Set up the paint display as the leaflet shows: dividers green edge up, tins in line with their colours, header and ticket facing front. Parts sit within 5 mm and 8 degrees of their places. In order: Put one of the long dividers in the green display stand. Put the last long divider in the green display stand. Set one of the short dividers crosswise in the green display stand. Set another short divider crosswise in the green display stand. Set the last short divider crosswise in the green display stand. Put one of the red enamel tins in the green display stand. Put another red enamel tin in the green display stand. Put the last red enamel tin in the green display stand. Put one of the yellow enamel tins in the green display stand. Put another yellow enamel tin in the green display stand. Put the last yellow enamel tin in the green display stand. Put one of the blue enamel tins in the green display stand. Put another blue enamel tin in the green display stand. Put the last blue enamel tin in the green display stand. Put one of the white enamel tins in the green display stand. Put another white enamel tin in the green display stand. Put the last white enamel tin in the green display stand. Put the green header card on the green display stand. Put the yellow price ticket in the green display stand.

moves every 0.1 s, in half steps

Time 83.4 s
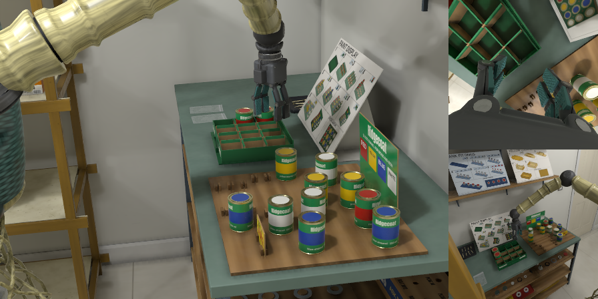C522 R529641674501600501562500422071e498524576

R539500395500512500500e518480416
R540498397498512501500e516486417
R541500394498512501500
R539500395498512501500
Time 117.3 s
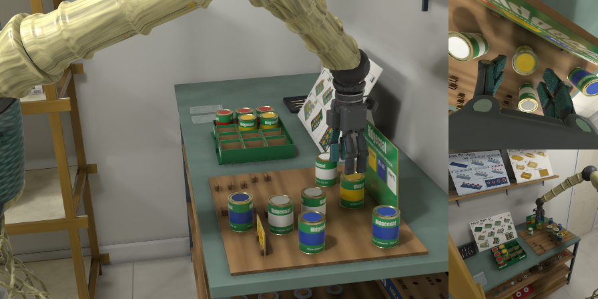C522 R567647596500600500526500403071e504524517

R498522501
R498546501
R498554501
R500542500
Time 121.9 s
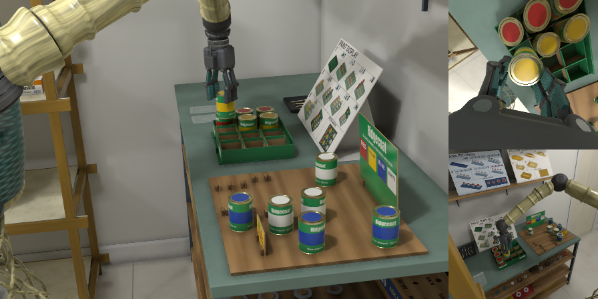C522 R493638711501600500577499437056e483524605

hold
hold
hold
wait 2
R502498499
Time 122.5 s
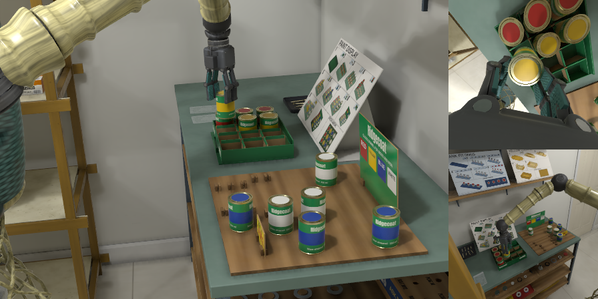C522 R493638711501600500578499437056e483524605

hold
hold
hold
R497514499
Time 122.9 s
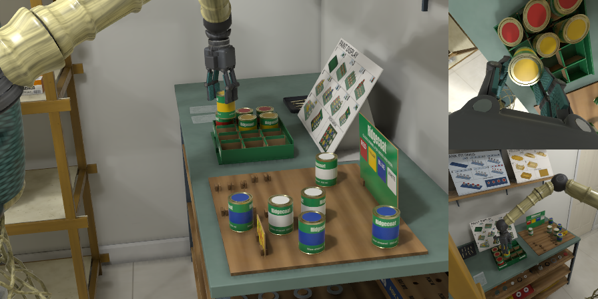C522 R493638711501600500578499437056e483524605

R496530500
R497546499501498502500
R500552500
R500556500500500500500
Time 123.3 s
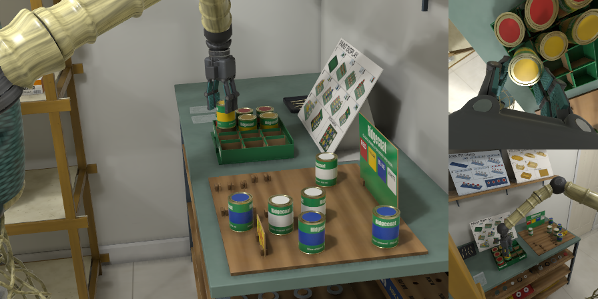C522 R493647711500600500578500438056e484529607

R498556501e504536514
R497550499
R499542498
R499524498
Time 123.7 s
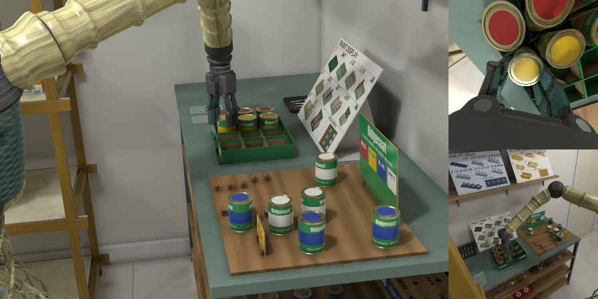C522 R493658711500600500578500437056e484536610

hold
hold
R498502501500500500515
hold
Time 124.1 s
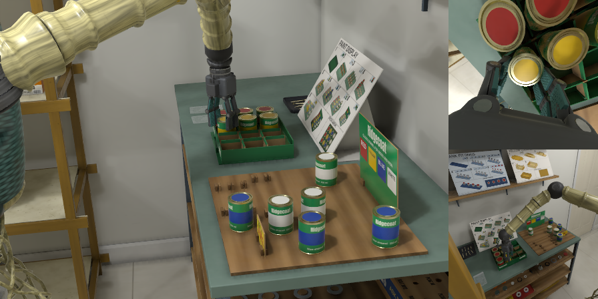C522 R492659711500600500578500437062e484536610

hold
hold
hold
hold
R500478500
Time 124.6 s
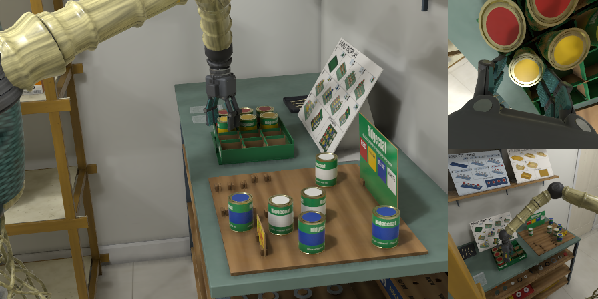C522 R492659711500600500578500437071e484536611

R501454497
R503432483500502500500e505456469
R509424463e513448452
R519436433500506500500e519440432
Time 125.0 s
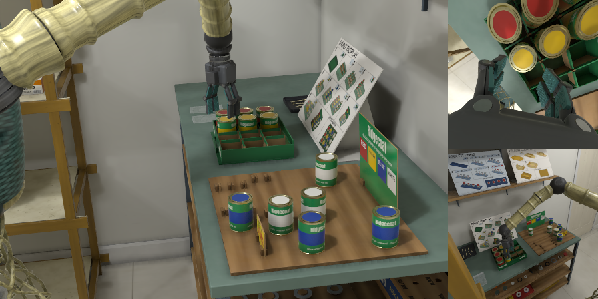C522 R493649709500600500577500437071e485527604

R524460407500508500500e524444420
R527482392500508500500e527452412
R528492390499510503500e526462415
R528498390499510503500e523468414
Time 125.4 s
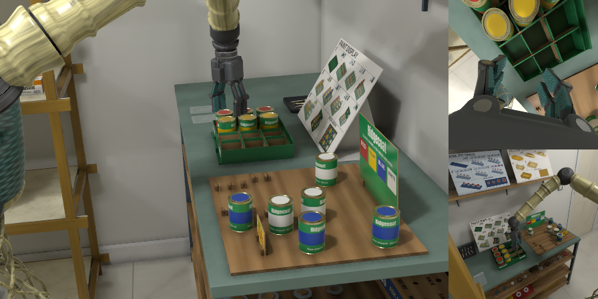C522 R498641689501600501574500433071e491516586

R527500392498508501500e520472415
R528502390498508501500e519474414
R528500390498510501500e516476413
R528498390500510500500e514478412
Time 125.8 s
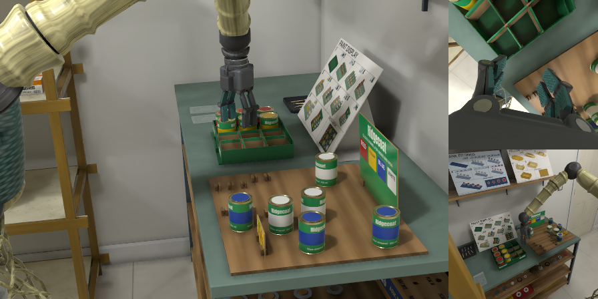C522 R505641663500600501569501427071e495510568

R527500388498510501500e510480409
R527498392498508501500e506484411
R526500391498508501500e505486407
R527500392500508500500e503488408
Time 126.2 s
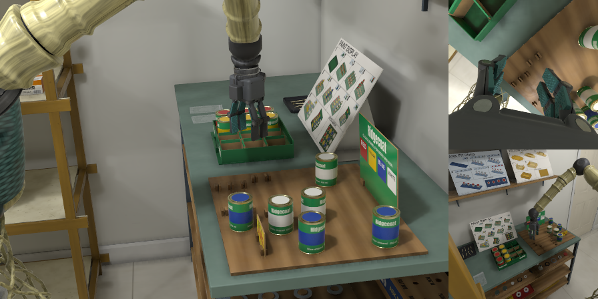C522 R510641642500600501564501423071e496507547

R527498392499510498500e499490410
R527498392497510499500e496494407
R528500390498508501500e493496406
R527500392498508501500e491498405
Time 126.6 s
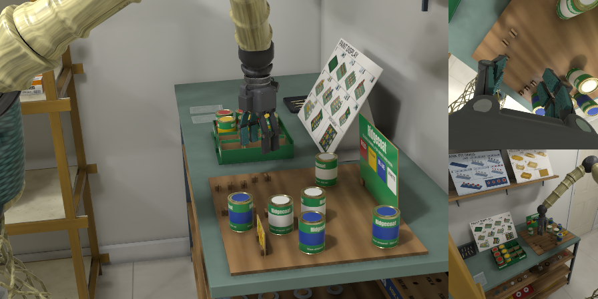C522 R517641616500600501558501419071e496505526

R527498392498510501500e488502404
R526500391498510501500e485504403
R528500391499508498500e481506403
R527500392497508499500e480512406
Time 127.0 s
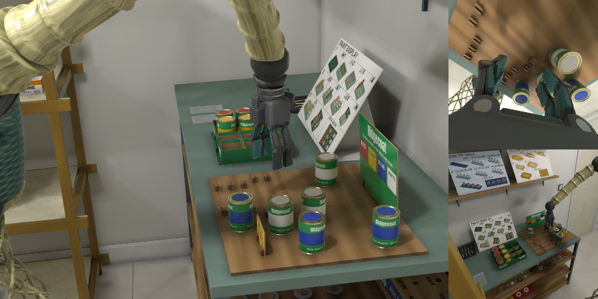C522 R523641592500600502553501415071e493506505

R527498392498510501500
R527498392498510501500
R527500394497508499500e469516411
R527500394497508499500e466522410
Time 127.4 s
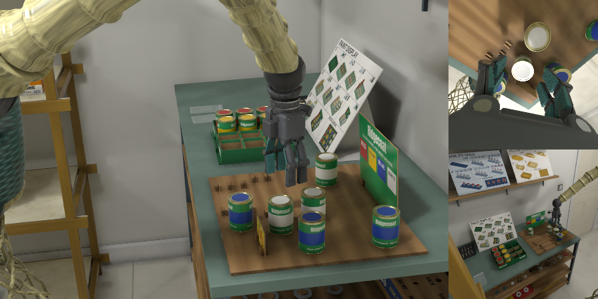C522 R530641569500600501547501412071e487510483

R526504397497508499500e466522419
R523510407499508498500
R520518424497506499500
R515522451498504501500
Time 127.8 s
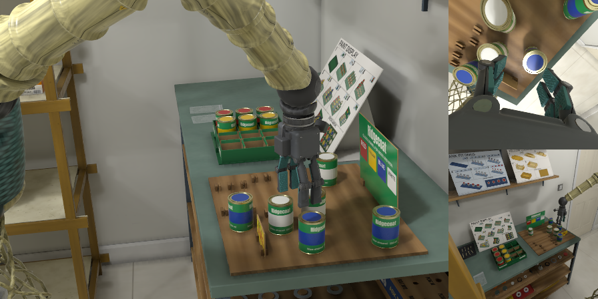C522 R534644550500600502542501409071e481515468

R510524473e501514488
R504514489497502499500e503508496
Re503500501
R498498501
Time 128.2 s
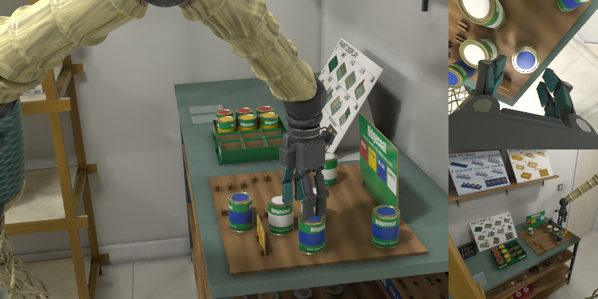C522 R536647546500600501541501409071e481517467

hold
hold
hold
hold
R497498504
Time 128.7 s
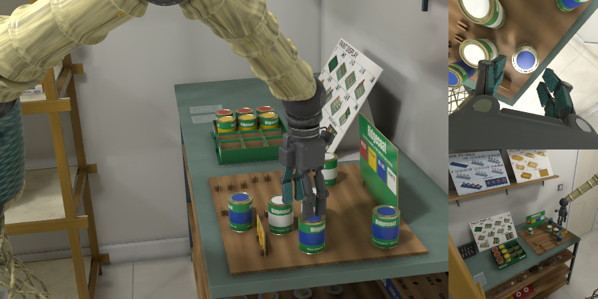C522 R536647546500600500541500409071e481517467

hold
hold
hold
R502522499
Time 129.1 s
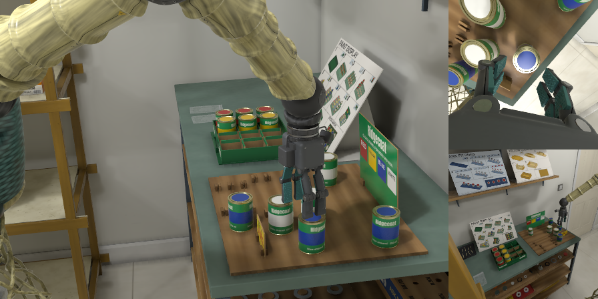C522 R536647546500600500541500409071e481517467

R504542500
R505550502e523524516
R506542504e519522511
R503526501e512514506
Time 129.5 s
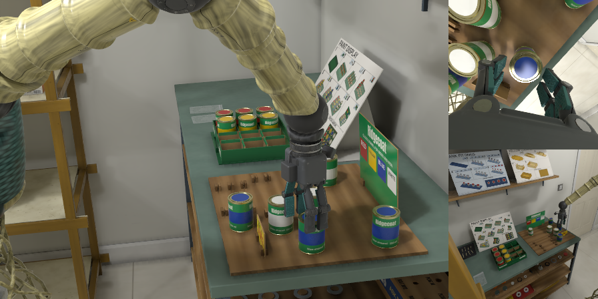C522 R537657546500600500541500409071e485521470

Re503504501
hold
hold
hold
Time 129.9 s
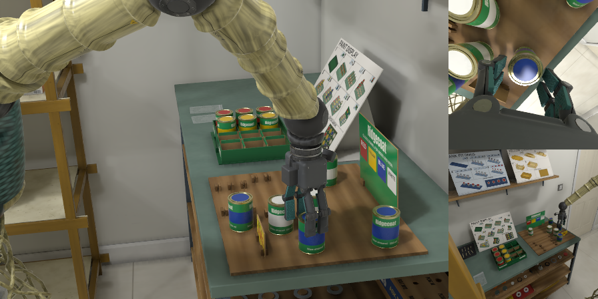C522 R537658546500600500541500409071e486522470

hold
R498498501500500500472
hold
hold
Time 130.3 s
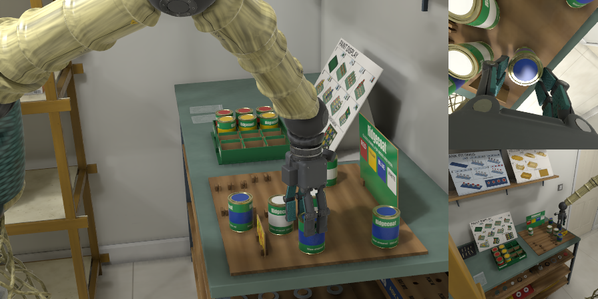C522 R537658546500600501541500409056e486522470

hold
hold
hold
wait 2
R500480500
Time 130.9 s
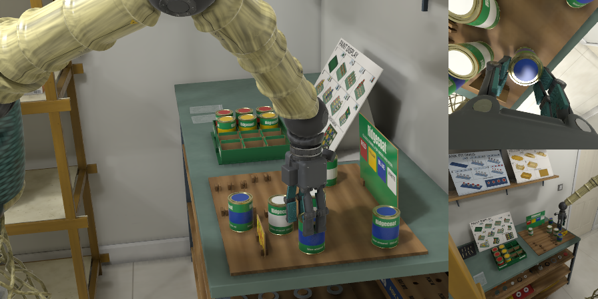C522 R537658546500600500541500409056e486522470

R500456500e481478489
R499426503e471470481
R497408508e467464482
R497410535499496498500e480460505
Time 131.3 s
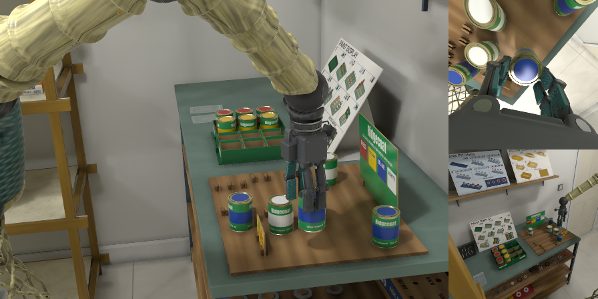C522 R537642547500600501541501409056e480516467

R496428566499494498500e503466534
R496458595498492501500
R494484609501490502500
R494498613500490500500e541486591
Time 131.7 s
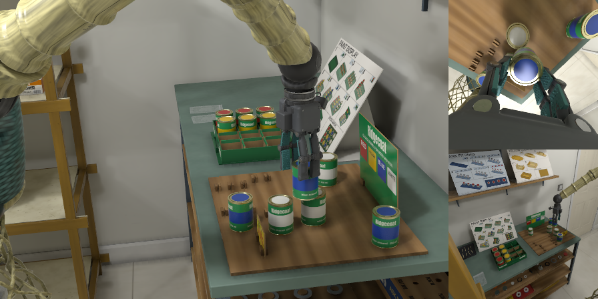C522 R536635567500600500547500412056e484509480

R494498613502490499500
R492496614502490499500
R492496614502490499500e532492596
R493498616502490499500e529498595
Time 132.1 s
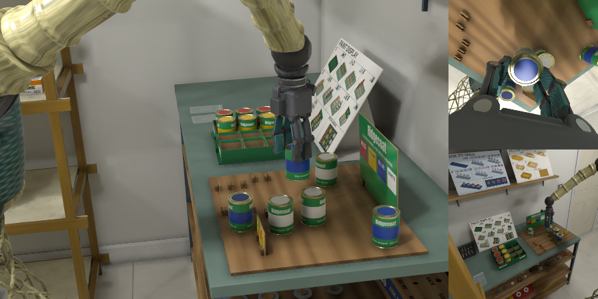C522 R534635592500600499553499415056e492506501

R494498613502490499500e525500594
R494498613502490499500e521500596
R494498613502490499500e518504593
R494496613502490499500e514508595
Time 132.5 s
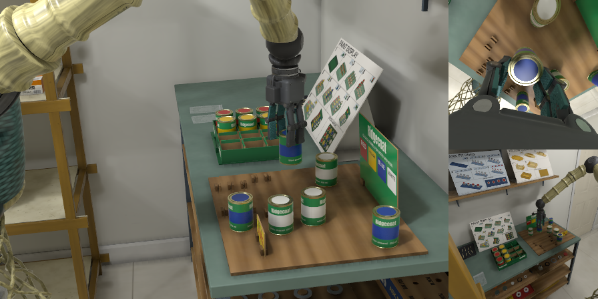C522 R532635616500600499560500420056e497507523

R496496613502490499500e510508592
R494496613502490499500e509512593
R494498613501490497500e506516592
R493498612501490497500
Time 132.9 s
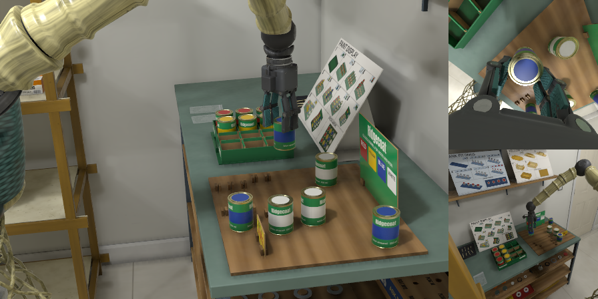C522 R531635640500600499565499424056e498510543

R494496613502490499500
R494498613502490499500
R494498613502490499500e497528588
R494498613502490499500e494532587
